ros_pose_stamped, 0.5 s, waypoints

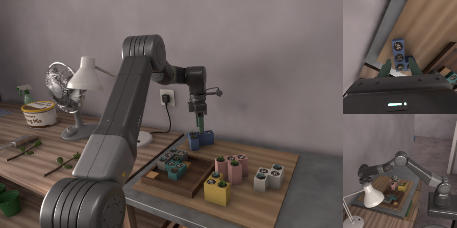R 762 12 96, 0 0 -100, -88 -48 0, 49. Camera -231 -343 567, 84 41 -36, 41 -91 -9
pose: {position: {x: 0.7622, y: 0.0124, z: 0.0964}, orientation: {x: 0.861, y: -0.508, z: 0.001, w: 0.001}}
gripper: {position: 0.0485}

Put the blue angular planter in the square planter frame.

pose: {position: {x: 0.7631, y: 0.0135, z: 0.0554}, orientation: {x: 0.862, y: -0.507, z: 0.001, w: 0.001}}
